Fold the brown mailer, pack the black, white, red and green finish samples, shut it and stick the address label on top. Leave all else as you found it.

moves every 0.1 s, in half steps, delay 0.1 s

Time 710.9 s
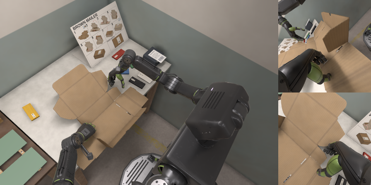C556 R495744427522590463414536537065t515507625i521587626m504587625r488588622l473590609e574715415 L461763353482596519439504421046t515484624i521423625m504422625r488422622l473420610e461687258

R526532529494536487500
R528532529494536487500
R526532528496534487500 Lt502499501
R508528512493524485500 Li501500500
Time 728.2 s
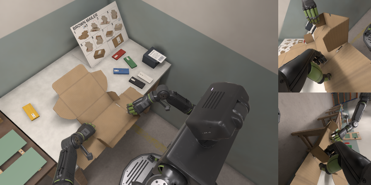C556 R521751392453580536439500421023t515527624i521565625m504564625r488563622l472565609e622740381 L461763353482596520438505421046t515483624i520422625m504422625r488422622l473420610e461687258

R495498497t500504500i500496500r500494500l500495500
R495500497t499504500i500496500m500495500r500494500l500495500
R495500497t499504500i500496500m500495500r500494500l500495500
R494500496t500504500i500496500m500495500l500495500
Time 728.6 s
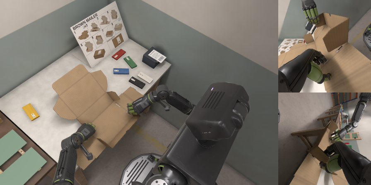C556 R520751392453580536439500420013t515531624i521560625m504558625r488555622l472558609e621740381 L461763353482596520438505421046t515483624i520422625m504422625r488422622l473420610e461687258

R493500498497500497500t500504500i500496500m500495500
R487502506490500488500t500504500i500495500m500495500
R481504512483500478500t500504500i500495500m500497500
R478506516479500473500t500505500i500495500
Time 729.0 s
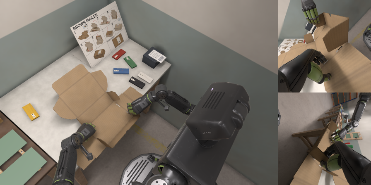C556 R519751391456583534439500420002t515536624i521555625m504552625r488551622l472553609e618740383 L461763352482596520438505421046t515483624i520422625m504422625r488422622l473420610e461687258

R478508516479500473500t501508497i500497498m500498498r500496500l500496500 Lt503502500
R480510515479500473500t502517493i500492496m500495497e437494526
R481510514481500473500t503524489i499488494m501493496e438492522
R481510514481500473500
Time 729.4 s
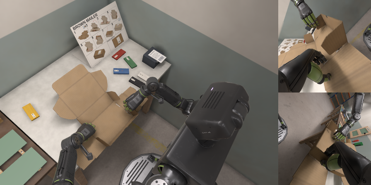C556 R516754394474595519440500420000t516539624i521553625m504551625r487548622l472550609e604739390 L461763353482596520438505421046t515484624i520422625m504422625r488422622l473420610e461687258

R481512514479502473500t502522490m501492496
R481514512479502473500
R485514511481500474500 Lt502502501
R490508507489500485500
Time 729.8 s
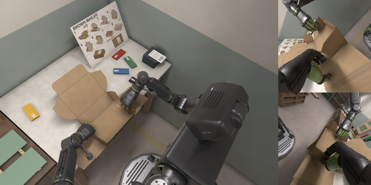C556 R513757396495600504440500420000t516540623i520553625m505552625r488547622l472549609e592736395 L461763353482596520438505421046t515484624i520422625m504422625r488422622l473420610e461687258

Lt502501501
hold
Lt503501502
hold
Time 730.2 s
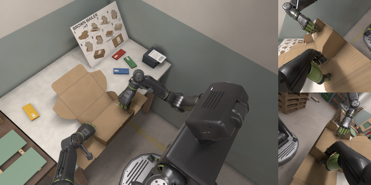C556 R512758397501600499440500420000t516540623i520553625m505552625r488547622l472549609e589735397 L461763353482596520438505421046t515483624i520422625m504422625r488422622l473420610e461687258

hold
L503506497504500501500t501489500i501511500m500512500r500512500l500510500
L505494496508498506500t500488499
L508492499512498513500t500486499i500512500m500512500r500512500l500509499
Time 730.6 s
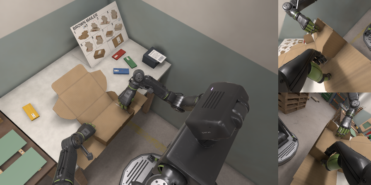C556 R512758397501600499440500420000t516540623i520553625m505552625r488547622l472549609e589735397 L461763352481596520439504421042t515482625i521425625m504425625r488425622l473423610e461687257

L511492501513498521500t500494498i500502499m500501499l500506499
L515492500512498525500t501486496i499507498m500503498l500505500
L517494501512498525500t502478493i499511497m500506498
L516496503514498525500t500501502i500501501m500503501
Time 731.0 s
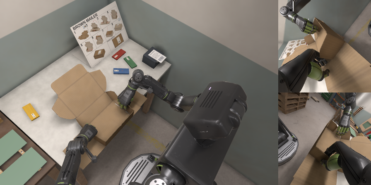C556 R511758397501600499440500420000t516540623i520553625m505551625r488547622l472549609e589735397 L462762353467590528440502420018t515467623i521436624m504435624r488437622l473434609e461685254

L513498502514498525500t499507502m500499501
Rt501521491i500487494m500491496 L511500501513498527500t500499500i500501500m500501500
L509500501512496525500t499506501i500499500m500500501
L507506502507498517500i500499501m500500501
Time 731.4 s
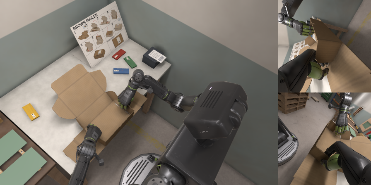C556 R512758397501600499440500420000t516540623i521553625m505551625r488547622l472549609e589735397 L464762354451580536441500419010t515463623i521439625m504438625r488437622l473435609e466694248

L506512504502500508500
L504512505t500503501
L502510499
L501510497
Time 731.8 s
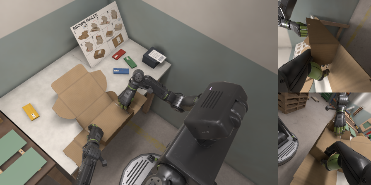C556 R512758397501600499440500420000t516539624i522553625m505551625r488547622l472549609e589735397 L465763355445575538442499419016t514469624i521439625m504438626r488437622l473435609e469700247

hold
Li501498500
hold
Rt501517493i499491496m500494497
Rt500506498i499497499m500498499
Rt500499500i500501500m500501500r500501500l500501500 Li501498501
Rt500497500i500503500m500503500r500504500l500504500 Li501497501
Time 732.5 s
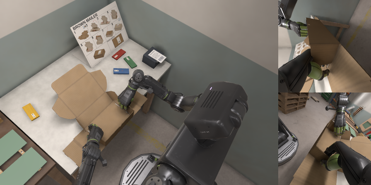C556 R512758397501600499440500420000t516539624i521553625m505551625r488547622l472549609e589735397 L465763355446575538442499419016t515469624i521439625m504438626r488437622l473435609e469699247

Rt500495500i501505500m500505500r500506500l499505500
Rt499483500i500517500m500515500r499525502l499519501
Rt499486500m500512499r500520500
Rm500513500l501515500
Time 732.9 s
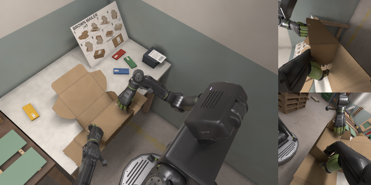C556 R512758397501600499440500420021t515527624i522565625m505562625r487564623l471562610e589735397 L465763355445575538442499419016t515469624i521439625m504438626r488437622l473435609e469700247

Rt500498500i499503500r501504498l501508499 Li501496501
Rl501504499
hold
Li501496502
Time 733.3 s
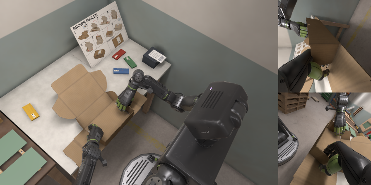C556 R512758397501600499440500420034t515523624i521571625m504571625r488571621l472573609e589735397 L465763355445575538442499419016t515469624i521439625m504438626r488437622l473435609e469700247

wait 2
R498496501499500498500
R490480507496500495500e481484521 Li502495501
R478464517493500492500e469468539
R467468527493500490500e458458545
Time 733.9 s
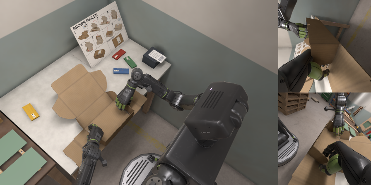C556 R510755398504600497440500420034t515523624i521571625m504571625r488571621l472573609e587734398 L465763355445574538442499419016t515469624i521439626m504438626r488437622l473435609e469700247

R460482532491500490500e452456540 Li501495501
R458490534491500490500e448458529 Li501494501
R458492534493502490500
R457492535493502490500 L501510496
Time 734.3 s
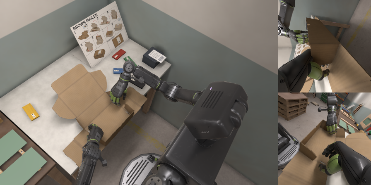C556 R501752405513599491440500420034t515523624i521571625m504571625r488571621l472573609e577724407 L465763355445574538442499419016t515469624i521438625m504438626r488437622l473435609e469700247

R457494535493500490500
R457494535493500490500
R460494532493500492500
R476494518
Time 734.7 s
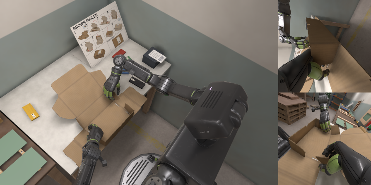C556 R493751412520597485439500420034t515523624i521571625m504571625r488571621l472573609e562713409 L465763355445574538442499419016t515469624i521438625m504438626r488437622l473435609e469700247

hold
R504500501500500500500 Li500494502
hold
hold
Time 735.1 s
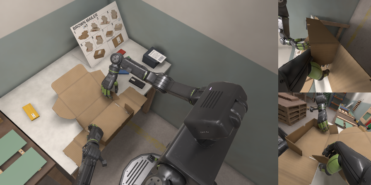C556 R490750414522596484440500420034t515523624i521571625m504571625r488571621l472573609e557708410 L465763355445574538442499419016t515469624i521438625m504438626r488437622l473435609e469700247

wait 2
R504498499 Li501494501
hold
R504498501
hold
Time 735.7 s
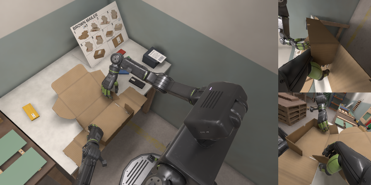C556 R490750414522596484440500420034t515523624i521571625m504571625r488571621l472573609e557708410 L465763354445575538442499419017t515469624i521438625m504438626r488437622l473435609e469699247

Li502494502
hold
Rt500505500i500496500m500495500r500496500l500494500 Lt500504500i502490501m500496500r500496500l500496500
R501498497 Li501489501
Ri500496500m499495500r500496500l501495500 Li501488501
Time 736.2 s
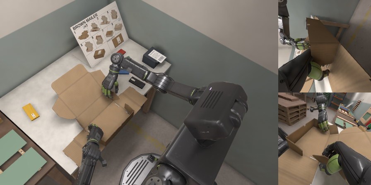C556 R490750414522596484440500420029t515525624i521569625m505569625r488569621l472570609e558708410 L464763354445574538442499419020t515471624i521437625m504436626r488435622l473433609e469699247

Rt500503500i500496500m499495500r500496500l501495500
R502498499t500503500i500496500m500495500r500496500l500495500 Li501489502
R501498497t500503500i500495500m500495500r500496500l500495500
Rt500503500i500495500m500495500r500496500l500496500 Li502489502
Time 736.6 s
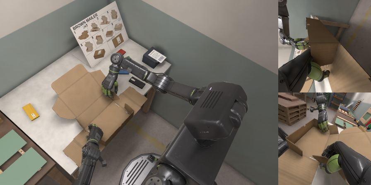C556 R490750414522596484440500420019t515529624i521564625m504562625r488564621l472564609e558708410 L464763354445575538442499419024t515473624i521435625m504434626r488433622l473431609e469699246

Rt500503500i500495500m500495500r500496500l500495500
R502498499t500504500i500495500m500495500r500496500l500495500
R501498497t500504500i500495500m500495500r500496500l500495500
Rt500504500i500495500m500495500r500496500l500495500
